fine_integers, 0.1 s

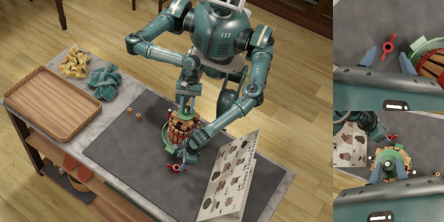R 497 43 254, 50 19 -85, 34 -94 -1, 34. L 657 101 83, 16 -29 -94, -88 -48 -1, 61. Base. Camera 1473 369 1594, -55 -24 -80, -44 90 4
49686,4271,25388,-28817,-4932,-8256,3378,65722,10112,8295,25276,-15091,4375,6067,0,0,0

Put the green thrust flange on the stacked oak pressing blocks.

49702,4173,24786,-28808,-4933,-8295,20,65711,10109,8311,25276,-15092,4378,6067,1,-3,-4
